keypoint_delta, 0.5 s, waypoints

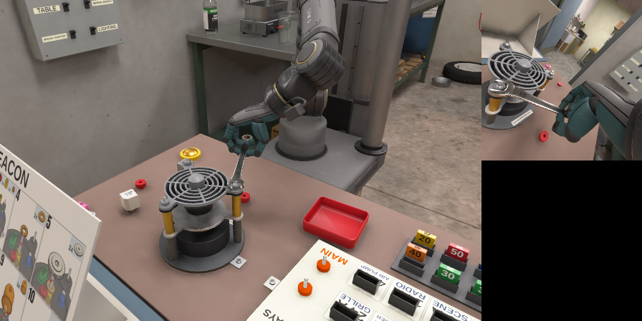R -4 341 573, -14 98 -12, -91 -8 40, 0, tips 12 28 90, 16 46 91, 5 27 69. Base. Camera 470, -1 52 85, 100 2 0

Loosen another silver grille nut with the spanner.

R508500499501500501494499507t506521488i504483485m500500500 B500500500
